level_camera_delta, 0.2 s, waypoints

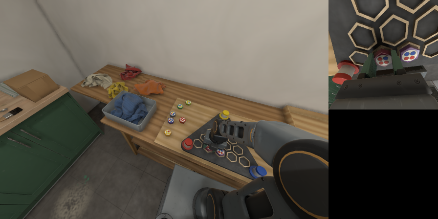R 248 584 234, 0 100 -1, 92 -1 -40, 38. Base. Camera 635, 0 76 65, 100 0 0

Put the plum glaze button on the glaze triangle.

R500504500500500500492 B500500500
